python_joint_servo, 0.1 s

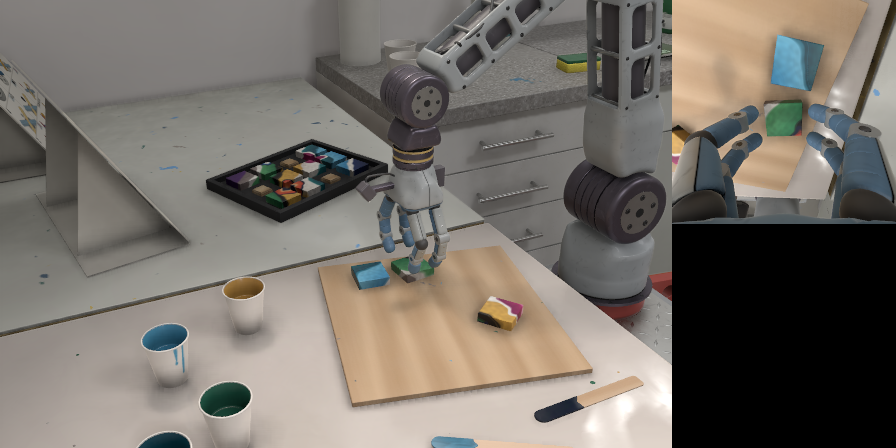R joints -1 2 122 0 55 86, 708 8 943, 1 0 -100, 10 -99 0, 55, tips 18 -36 146, 18 35 147, -18 35 147, -18 -35 147. Torso joints 269. Camera 1116 843 1484, -29 -84 -47, -94 34 -5
arm.servo_j([-0.022, 0.037, 2.130, -0.002, 0.967, 1.493])
arm.gripper.move(0.055)
arm.move_thumb(0.018, -0.036, 0.146)
arm.move_index(0.018, 0.035, 0.147)
arm.move_middle(-0.018, 0.035, 0.147)
arm.move_ring(-0.018, -0.035, 0.147)
torso.move(0.269)

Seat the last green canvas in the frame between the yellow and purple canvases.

arm.servo_j([-0.023, 0.052, 2.151, -0.002, 0.932, 1.502])
arm.gripper.move(0.058)
arm.move_thumb(0.018, -0.037, 0.146)
arm.move_index(0.018, 0.037, 0.147)
arm.move_middle(-0.018, 0.037, 0.147)
arm.move_ring(-0.018, -0.037, 0.147)
